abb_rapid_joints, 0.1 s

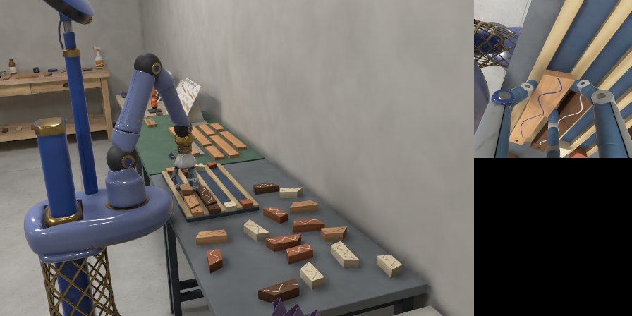R joints -16 18 18 136 -12 27 45, 324 165 70, 0 0 -100, 100 -2 0, 59, tips 0 -37 151, 33 19 151, -33 19 150. Torso joints 583. Base. Camera -66 -1655 807, 30 90 -32, 94 -33 -3
MoveAbsJ [-15.9,17.9,17.8,136.1,-12.2,27.5,44.8], vmax, fine, tool0;
g_MoveTo 59.3;
Set_thumb [0.0,-37.0,151.1];
Set_index [32.7,19.4,150.7];
Set_middle [-32.5,19.3,150.5];
Set_torso [582.6];
Set_base [0.0,0.0,0.0];

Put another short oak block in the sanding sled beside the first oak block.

MoveAbsJ [-15.1,17.8,17.8,136.5,-12.0,26.9,43.9], vmax, fine, tool0;
g_MoveTo 44.2;
Set_thumb [0.0,-31.6,150.4];
Set_index [31.4,16.4,150.7];
Set_middle [-31.0,15.7,149.9];
Set_base [0.0,0.1,0.0];
